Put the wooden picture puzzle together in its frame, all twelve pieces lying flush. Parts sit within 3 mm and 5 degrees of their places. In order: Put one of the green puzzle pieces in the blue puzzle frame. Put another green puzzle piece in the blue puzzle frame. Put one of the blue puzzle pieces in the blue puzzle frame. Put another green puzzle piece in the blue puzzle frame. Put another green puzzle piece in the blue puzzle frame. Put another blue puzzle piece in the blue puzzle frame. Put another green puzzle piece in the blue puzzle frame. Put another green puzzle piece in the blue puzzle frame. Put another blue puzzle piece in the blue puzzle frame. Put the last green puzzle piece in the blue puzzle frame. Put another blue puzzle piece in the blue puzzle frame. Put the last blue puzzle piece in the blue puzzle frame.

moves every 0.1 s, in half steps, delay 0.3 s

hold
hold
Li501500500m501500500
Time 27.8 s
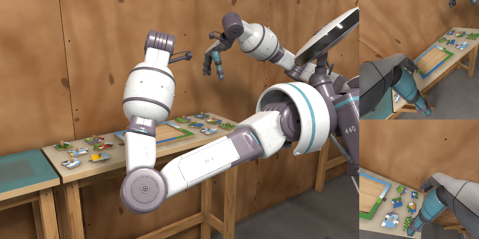C517 R539566638500600500461500592119t521487652i530630654m506630655e644563653 L477575541500600500540500408119t521514652i530370654m506370654e475607445

Li503500500m502500500
Li503500500m503500500
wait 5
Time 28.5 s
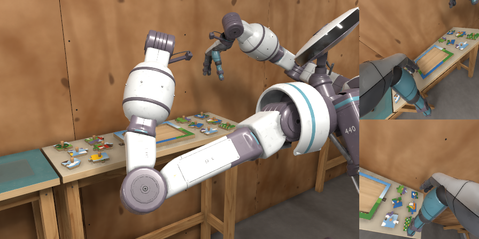C517 R539566638500600500461500592119t521487652i530630654m506630655e644563653 L477575541500600500540500408119t521514652i533371654m508370654e475607445

hold
Ri501500500m501500500
Ri503500500m502500500
Rm503500500
Ri502501500
hold
Ri501500500
hold
Ri500497501
R505500493t500503501i500494501m500496500e507492501
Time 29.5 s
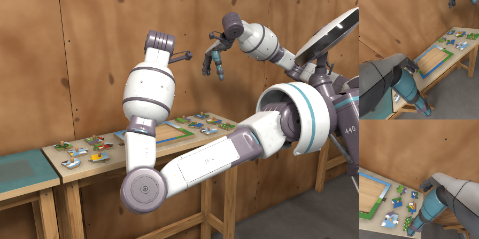C517 R539566638500600500461500592119t521486652i534630654m509630655e644563653 L477575541500600500540500408119t521514652i533371654m509370654e475607445

R513500480t500507501i500491501m500493500e521470501
R529502486500498500500t500510501i500490500m500490500e543464506
R544504503500494500500t500510500i500490500m500490500e567464509
R565510524500490500500t500510500i500490500m500489500e600464513
R587508535500488500500t500510500i500490500m500490500e633452508
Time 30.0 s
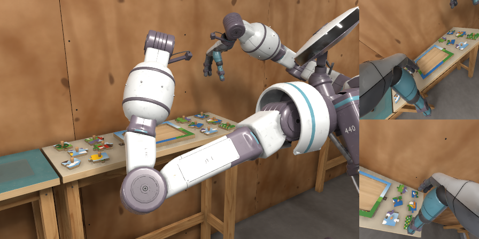C517 R541566636500600500461500592110t521492653i534621655m509625654e646560653 L477575541500600500540500408119t521514652i533371654m509370654e475607445

R600514540498486501500t500510500i500490500m500489500e658450500
R603512538498484501500t500511500i500490500m500489500e653470494
R603512536499484503500t500511500i500490500m500489500e637508493
R600514540499486503500t500511500i500489500m500490500e628534493
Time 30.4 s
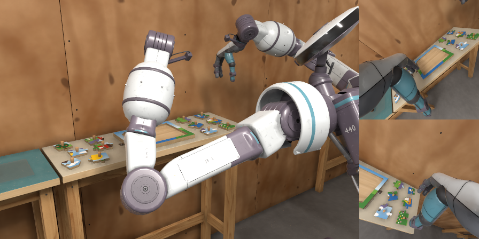C517 R556568641501600501454499589084t522505653i533607655m509611654e666551655 L477575541500600500540500408119t521514652i533371654m509370654e475607445

R601516542500486500500t500510500i500489500m500490500e623538487
R600512540500486500500t500509500i500489500m500489500
R601514537500484500500t500509500i500495500m500490500
R602512539500484500500t500508500i500496500m500495500e608554469
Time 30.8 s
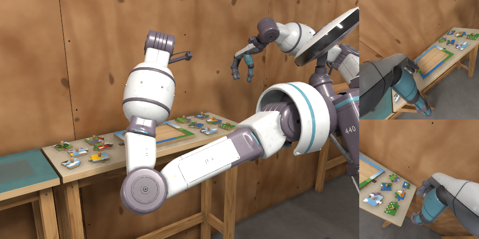C517 R577571649499600501444498583056t522519653i533594655m509597655e696551654 L477575541500600501540500408119t521514652i533371654m509370654e475608445

R600516540500486500500t500503500m500497500e605552464
R600516540498486501500t500499500m500499500e607540454
R599514538499486498500t500502499i500498499m500497499e606530448
R602514539500486500500t500502500i500500499m500499500e599530443
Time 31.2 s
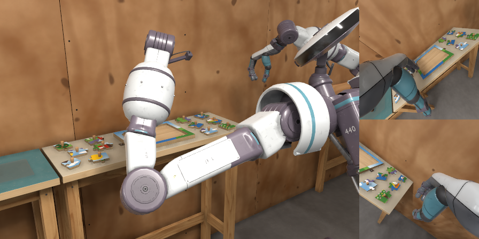C517 R599574657499600502435498576036t522529653i533586655m509587655e721561648 L477575541500600501540500408119t521514652i533371654m509370654e475608445

R600512540500486500500i500500499e593524439
R600516540500486500500t500504500i500499500m500499500e583520437
R599512538500486500500t500504499m500498499
R601516537500486500500t499500500i500501501m500501500
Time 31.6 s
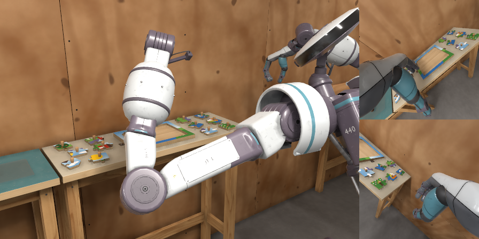C517 R621577665498600502427497569033t522530653i533584654m509585654e743568637 L477575541500600500540500408119t521514652i533371654m509370654e475608445

R600516540500484500500t500498500
R600514540500484500500
R588512535500488500500
R569510526500492500500
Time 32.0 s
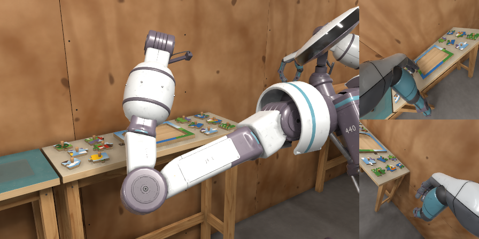C517 R640580672498600502421497561030t522533653i533583654m509584654e761573623 L477575541500600500540500408119t521514652i533371654m509370654e475607445

R541506515500494500500
R517502507
hold
hold
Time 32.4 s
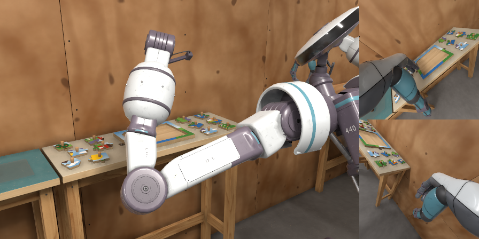C517 R660583680497600502415496553033t521531653i533585655m509585654e771575612 L478575541500600500540500408119t521514652i533371654m509370654e475607445

hold
hold
Re500492500
R500502500 L500502500
Re502488495 Le505500496
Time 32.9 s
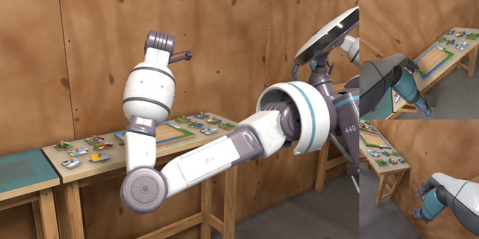C517 R661583680497600502415496552033t522531653i533585655m509585654e772575611 L477575541500600500540500408119t521514652i533371654m509370654e475607445

Re504482494 Le508496494
Re504478494 Le509496491
R500502500e504478494 Le512496492
Re505476493 Le512496492
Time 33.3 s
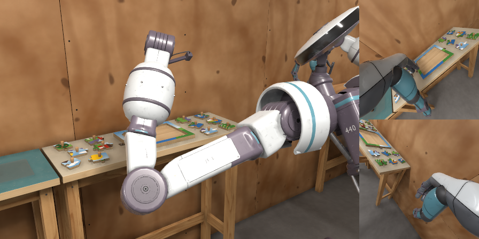C517 R661583680497600502415496552033t522531653i533585655m509585654e772573610 L477575541500600500540500408119t521514652i533371654m509370654e475607445

R498502501498500501500e505472491 Le513494491
Re505470491 Le515496490
Re506468490 Le517494489
Re507466488 Le519494489
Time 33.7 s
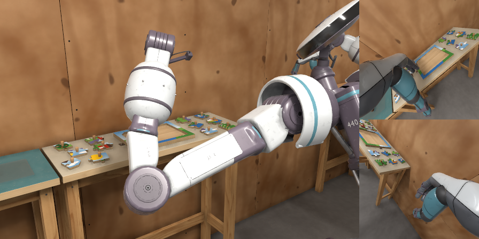C517 R661583680497600502415496552033t522531653i533585655m509585654e773568608 L477575541500600500540500408119t521514652i533371654m509370654e477606443

Re507464488 L500502500e519494489
Re506466490 L500502500e520494490
Re506466490 Le520494490
Re505466491 Le520492490
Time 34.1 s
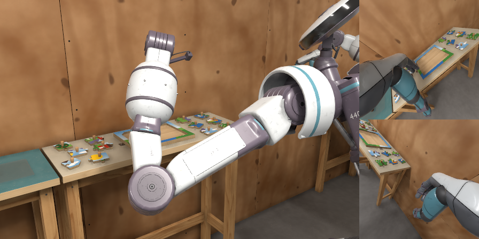C517 R660583680497600501415497552033t522531653i533585655m509585654e774562606 L477575541500600500540500408119t521514652i533371654m509370654e481605441

Re505468491 Le520492490
Re505468491 Le520492490
Re503468492 Le521492492
Re504466494 Le522490491
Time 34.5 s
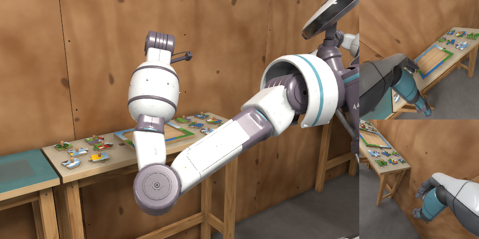C517 R660583680497600501415497552033t522531653i533585655m509585654e775554604 L477576541500600500540500408119t521514652i533371654m509370654e485603439

Re504464494 Le524490490
Re504462494 Le524488490
Re502462495 L502500499e526488489
Re502460495 L502498499e526486489
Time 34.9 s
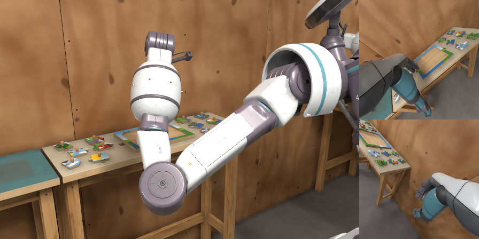C517 R661583680497600501415497553033t522531653i533585655m509585654e776547603 L477576541500600500540500408119t521514652i533371654m509370654e489601437

Re502460495 Le526488489
R500500500e500466496 Le524488490
R499498498e500472496 Le521490492
Re501478497 L500498500e515492495
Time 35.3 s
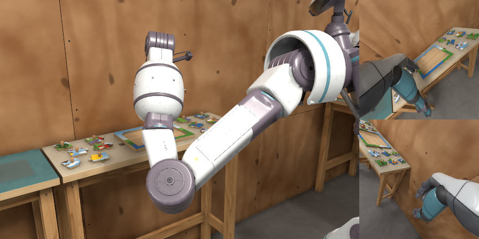C517 R661583680497600501415497552033t522531653i533585655m509585654e776539602 L477576541500600500540500408119t521514652i533371654m509370654e494598435

R500498500e499484498 L500498500e512494497
Re499488498 L500496500e508494498
R500496500 Le504496498
hold
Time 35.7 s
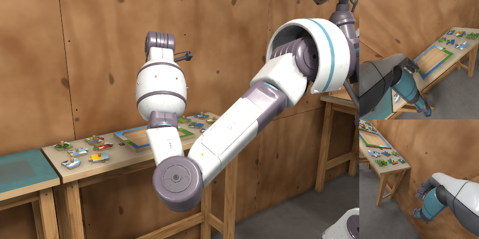C517 R661583680497600501415497552033t522531653i533585655m509585654e776533601 L478576541500600500540500408119t521514652i533371654m509370654e499596433

hold
hold
hold
hold
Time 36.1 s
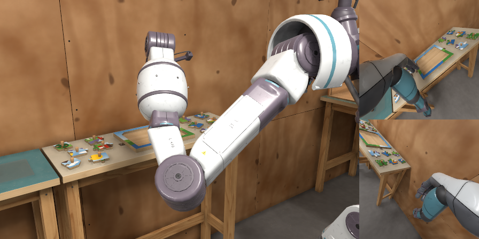C517 R661583680497600501415497552033t522531653i533585655m509585654e776531601 L478576541500600500540500408119t521514652i533371654m509370654e500595432

hold
B501503501
B503507502
B505512504
B507516505
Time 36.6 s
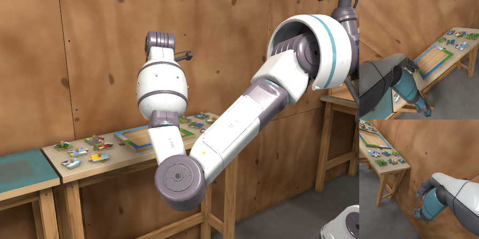C517 R661583680497600501415497552033t522531653i533585655m509585654e776531601 L477575541500600500540500408119t521514652i533371654m509370654e500595432

B509519507
B510523508
B511526509
B512529510
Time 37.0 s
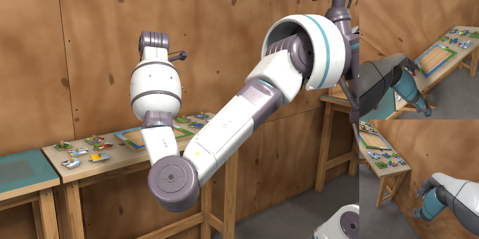C517 R652583680497600501414497551033t522531653i533585655m509585654e770531602 L471575539500600500541500409119t521514652i533371654m509370654e496595431

B514532511
B515534511
B515536512
B516538513
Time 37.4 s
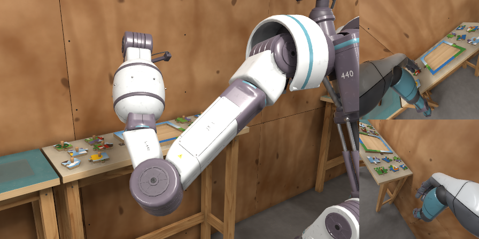C517 R635583681497600501413497549033t522531653i533585655m509585654e756531605 L458575534500600500544500410119t521514652i533371654m509370654e486595427

B516539513
B516539513
B516539513
R500500500 B517538513
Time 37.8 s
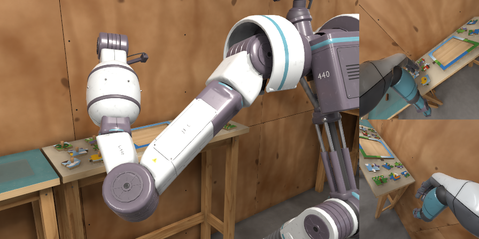C517 R611583680497600501411497546033t522531653i533585655m509585654e735531609 L439575528500600500547500412119t521514652i533371654m509370654e471595422

L500500500 B517538513
B516537513
B515535512
B514532511
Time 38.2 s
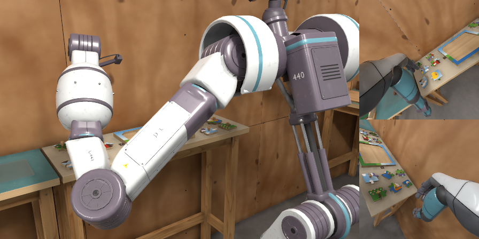C517 R585583679497600501409497542033t522531653i533585655m509585654e712531613 L420575520500600500550500414119t521514652i533371654m509370654e456595415

B512530510
B511527509
B510524508
B509520507
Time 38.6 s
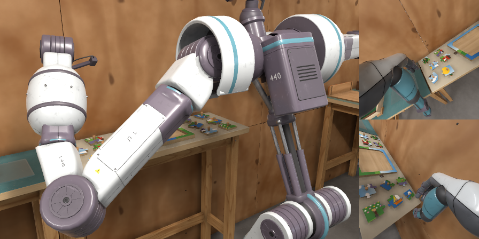C517 R563583677497600501408497539033t522531653i533585655m509585654e691531616 L403575512500600500553500415119t521514652i533371654m509370654e443595408

B507517506
B506513504
B504509503
hold
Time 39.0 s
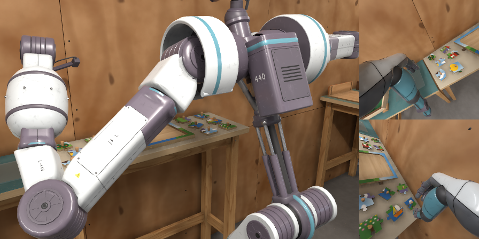C517 R549583675497600501407497537033t522531653i533585655m509585654e677531617 L393575507500600500555500417119t521514652i533371654m509370654e434595403

hold
hold
hold
hold
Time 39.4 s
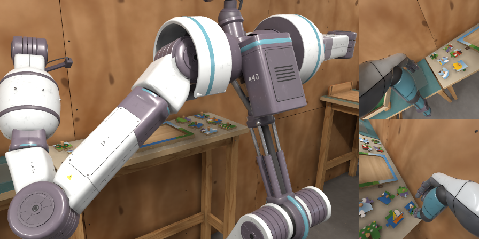C517 R543583674497600501407497536033t522531653i533585655m509585654e672531617 L388576504500600500556500417119t521514652i533371654m509370654e430595402

hold
E497501
E479504
E449510
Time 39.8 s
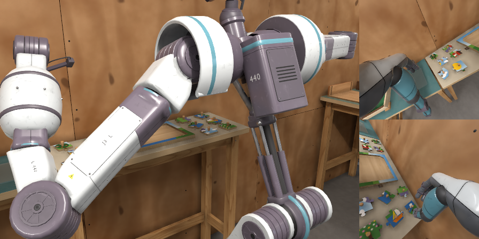C517 R544583674497600501407497536033t522531653i533585655m509585654e672531617 L389575504500600500556500417119t521514652i533371654m509370654e430595402

E415517
E390522
E382524
E392521
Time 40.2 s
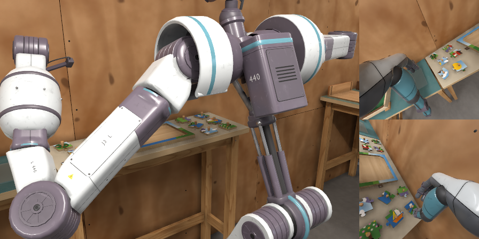C517 R544583674497600501407497536033t522531653i533585655m509585654e672531617 L389575504500600500556500417119t521514652i533371654m509370654e430595402

E420516
hold
hold
hold
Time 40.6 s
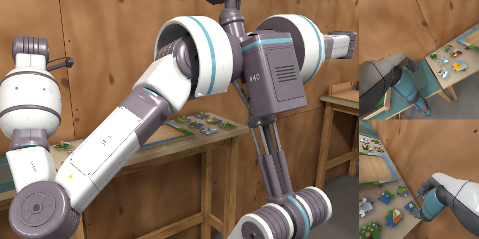C517 R544583674497600501407497536033t522531653i533585655m509585654e672531617 L388575504500600500556500417119t521514652i533371654m509370654e430595402

hold
hold
hold
hold
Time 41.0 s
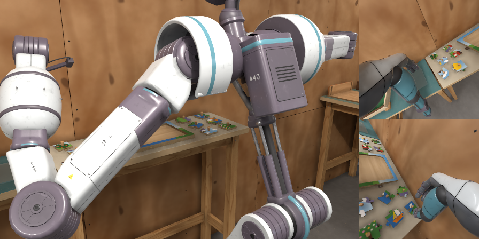C517 R544583674497600501407497536033t522531653i533585655m509585654e672531617 L389575504500600500556500417119t521514652i533371654m509370654e430595402

hold
L501500503
L502500508500502500500
L502500516502504501500
L502498523503506499500e489500512
L503498528503508499500e483500518
L503498536503510499500e480498518
L504500541503512499500e479498520
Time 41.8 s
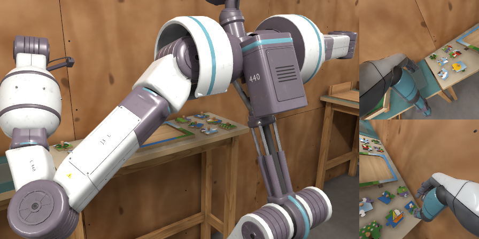C517 R544583674497600501407497536033t522531653i533585655m509585654e672531617 L389575506500600500555500417119t521514652i533371654m509370654e429594402

L506496545504512501500e477496523
L508498549506514499500e476496525
L509496554506516499500e471492529
L511496558506516499500e470490530
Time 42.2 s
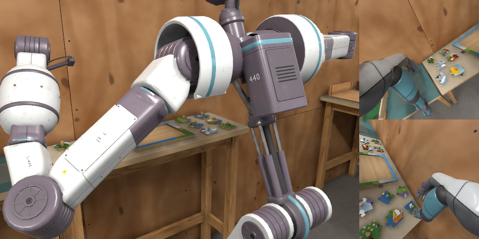C517 R544583674497600501407497536033t522531653i533585655m509585654e672531617 L389575514500600502549502413119t521514652i533371654m509370654e425594406

L512496561504516501500e469488532
L514496562504518501500e468486534
L515494563504518501500e468484534
L515494563506518499500e468482534
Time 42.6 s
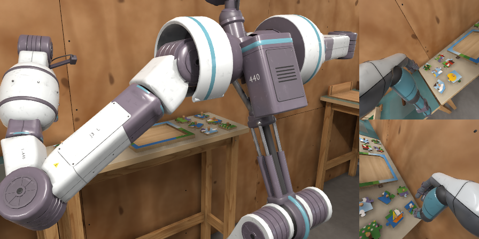C517 R544583674497600501407497536033t522531653i533585655m509585654e672531617 L392574525501600505539504408119t521514652i533371654m509370654e419591412

L516494562506518499500e468480534
L516498562504518501500
L517498560504518501500
L517498557502516501500e470470530
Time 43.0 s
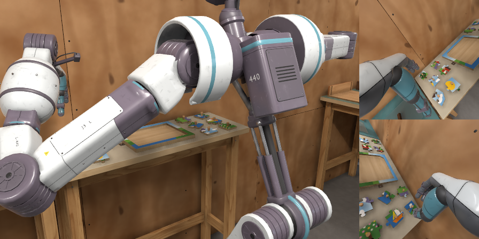C517 R544583674497600501407497536033t522531653i533585655m509585654e672531617 L395573539501600507526506404119t521514652i533371654m509370654e411587419

L516498554502516501500e470464526
L514500551502516501500e473464523
L512504547503514499500e474466521
L509504544503512499500e476462518
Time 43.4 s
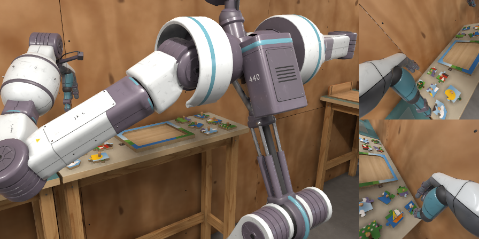C517 R544583674497600501407497536033t522531653i533585655m509585654e672531617 L398573552502600507513507401119t521514652i533371654m509370654e404580426

L506504538502512501500e477460516
L502504533502510501500e481456511
L500510529500508500500e482456509
L495508525500506500500e483454503
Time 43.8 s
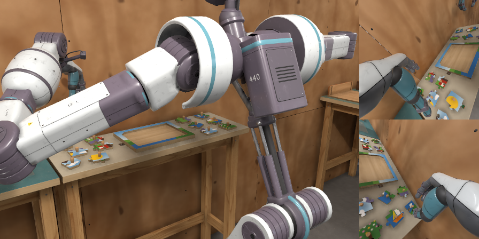C517 R544583674497600501407497536033t522531653i533585655m509585654e672531617 L401573562502600507503507400119t521514652i533371654m509370654e397572431

L491510520499506502500e484456502
L490510515e488456499
L487510513500502500500e491458496
L484512509500502500500e492458494
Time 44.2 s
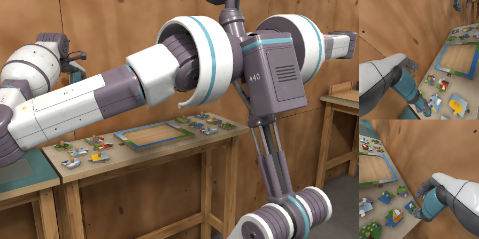C517 R544583674497600501407497536033t522531653i533585655m509585654e672531617 L401574568501600506496506400119t521514652i533371654m509370654e393562433

L482512505e494462491
L479512503500500500500e496466492
L477510499499498502500e497466491
L478512497e498468489
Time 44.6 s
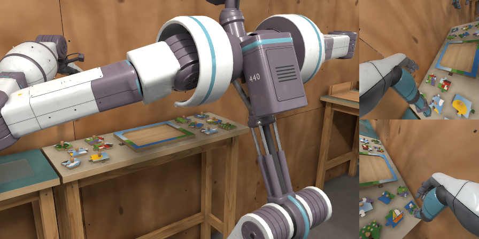C517 R544583674497600501407497536033t522531653i533585655m509585654e672531617 L398576571501600505494505400119t521514652i533371654m509370654e391554433

L479510495500498500500e500474486
L479510495500498500500e499476490
L477510494500498500500e501476488
L480510494500498500500e501480491
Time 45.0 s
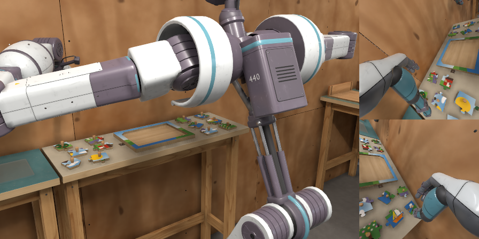C517 R544583674497600501407497536033t522531653i533585655m509585654e672531617 L393579571500600504494504400119t521514652i533371654m509370654e390547432

L483506493500498500500e501484491
L486506493500496500500e502488489
L487506494e502490494
L489502495e502492494
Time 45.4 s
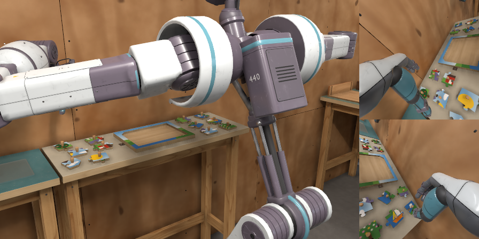C517 R544583674497600501407497536033t522531653i533585655m509585654e672531617 L389581570500600504496504400119t521514652i533371654m509370654e390542430

L492504497e501494496
L496502499
hold
L498500499
